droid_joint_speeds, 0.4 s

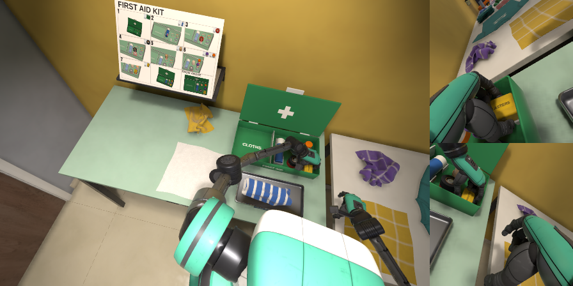R joints 40 65 -43 134 38 -74 55, 447 -189 144, 8 1 -100, 99 9 8, 54, tips 14 0 124, 15 93 126, 6 44 74, -10 40 66, -21 39 60. L joints 64 12 -63 55 85 -49 -41, 605 -49 39, 3 -17 -98, -41 90 -17, 23, tips 16 -20 124, 15 -69 125, 6 -45 62, -10 -43 56, -22 -42 51. Torso joints 270. Base. Camera -21 173 1019, 43 22 -87, 53 -85 5

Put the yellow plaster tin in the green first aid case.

[0.00, 0.00, 0.00, 0.00, 0.00, 0.00, 0.00, 0.45, 0.000, 0.000, 0.000, 0.000, 0.000, 0.000, 0.000, 0.000, 0.000, 0.000, 0.000, 0.000, 0.000, 0.000, 0.000, 0.03, -0.13, 0.10, -0.30, 0.19, -0.16, -0.24, 0.92, 0.000, 0.000, 0.000, 0.000, 0.000, 0.000, 0.000, 0.000, 0.000, 0.000, 0.000, 0.000, 0.000, 0.000, 0.000, 0.000, 0.000, 0.000, 0.000]
